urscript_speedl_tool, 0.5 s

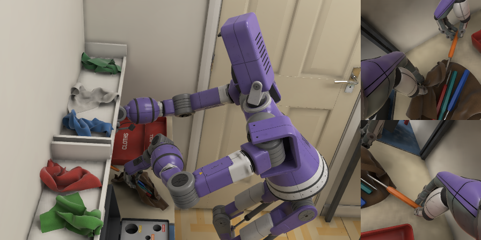R -212 1257 1365, -1 100 -2, -53 -3 -85, 7, tips 15 35 125, 22 57 126, 4 57 126, -13 52 122. L -76 1237 1239, 0 100 0, 97 0 23, 0, tips 15 -37 126, 21 -53 126, 4 -50 127, -13 -47 122. Base. Camera 1305, 6 59 80, 100 -9 0

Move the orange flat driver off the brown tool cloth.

speedl(in_tool([-0.037, -0.014, -0.010, -0.07, -0.04, 0.36]), a=5) # right
rq_move(255) # right
set_thumb([0.000, 0.000, 0.000]) # right
set_index([0.000, 0.000, 0.000]) # right
set_middle([0.000, 0.000, 0.000]) # right
set_ring([0.000, 0.000, 0.000]) # right
speedl(in_tool([0.000, 0.000, 0.000, 0.00, 0.00, 0.00]), a=5) # left
rq_move(255) # left
set_thumb([0.000, 0.000, 0.000]) # left
set_index([0.000, 0.000, 0.000]) # left
set_middle([0.000, 0.000, 0.000]) # left
set_ring([0.000, 0.000, 0.000]) # left
set_base([0.000, 0.000, 0.000])
